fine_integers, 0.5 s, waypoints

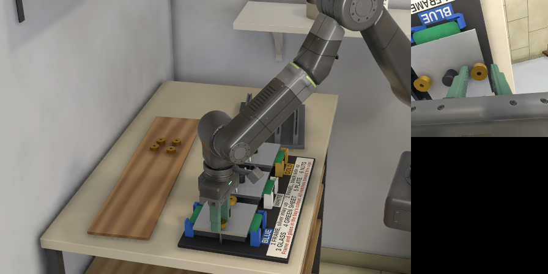R 493 359 70, 0 0 -100, 4 100 0, 35. Base. Camera 17 1526 948, 35 -81 -47, -92 -39 -2
49346,35939,7006,615,31385,-2,3549,0,0,0

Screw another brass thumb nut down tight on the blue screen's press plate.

49346,35980,7021,-14807,27729,34,3549,0,-1,0
